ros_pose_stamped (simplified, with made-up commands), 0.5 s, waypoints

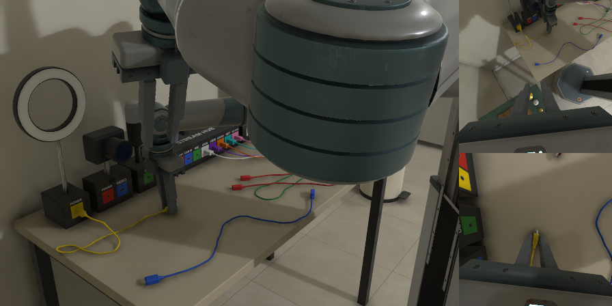R 568 -247 774, -6 -5 -100, -65 76 0, 19. L 507 194 1161, 16 -30 -94, -89 -46 0, 28. Base. Camera 397 848 1425, 1 -91 -41, -100 -1 0
right_pose: {position: {x: 0.5676, y: -0.2468, z: 0.7739}, orientation: {x: 0.348, y: -0.937, z: 0.013, w: 0.038}}
right_gripper: {position: 0.0192}
left_pose: {position: {x: 0.5066, y: 0.1944, z: 1.1612}, orientation: {x: 0.841, y: -0.513, z: 0.148, w: 0.091}}
left_gripper: {position: 0.0284}
base: {forward: 0.0000, left: 0.0000, turn_left: 0.000}

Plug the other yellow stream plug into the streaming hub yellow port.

right_pose: {position: {x: 0.5677, y: -0.2485, z: 0.7961}, orientation: {x: 0.347, y: -0.937, z: 0.014, w: 0.038}}
right_gripper: {position: 0.0000}
left_pose: {position: {x: 0.5070, y: 0.1948, z: 1.1610}, orientation: {x: 0.841, y: -0.513, z: 0.148, w: 0.091}}
base: {forward: 0.0000, left: 0.0000, turn_left: -0.001}
